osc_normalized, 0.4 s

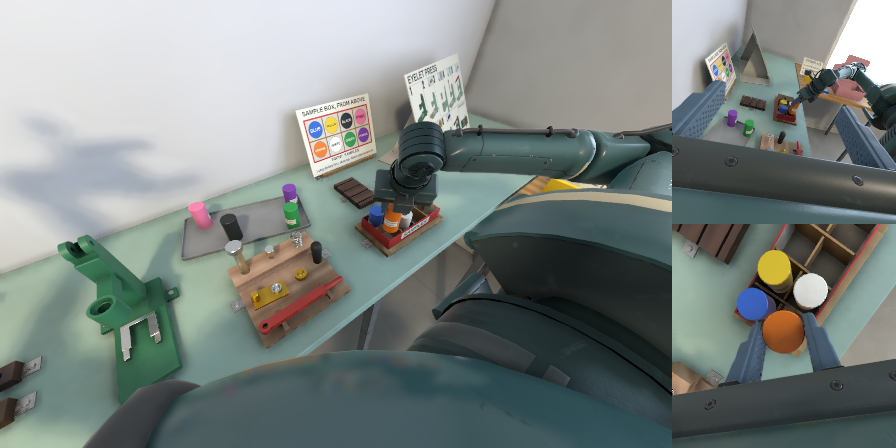R 339 -394 117, 31 -30 -90, -71 -71 0, 37. L 501 149 430, -2 -100 -7, -100 2 7, 110. Base. Head -36 45. Camera 95 -48 464, 57 -42 -70, -59 -81 0

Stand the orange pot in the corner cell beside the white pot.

[-0.001, 0.001, -0.216, 0.000, 0.000, 0.000, 0.38, 0.000, 0.000, 0.000, 0.000, 0.000, 0.000, -1.00, 0.000, 0.000, 0.000, 0.000, 0.000]
